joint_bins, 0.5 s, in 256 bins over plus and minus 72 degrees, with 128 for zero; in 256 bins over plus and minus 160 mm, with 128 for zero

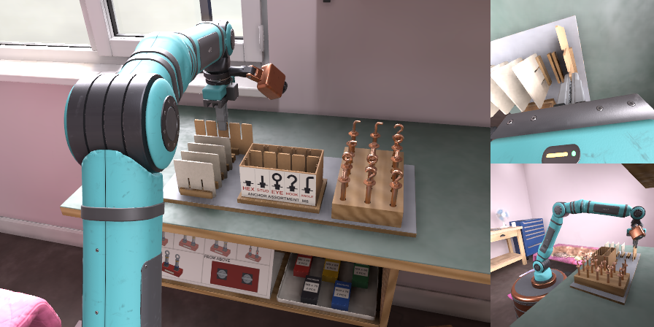R joints -5 25 76 0 79 100, 901 67 96, 0 0 -100, 100 -9 0, 2. Base. Camera -90 -241 613, 82 21 -53, 21 -98 -6

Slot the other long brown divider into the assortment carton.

129 126 116 128 142 127 0 128 128 128
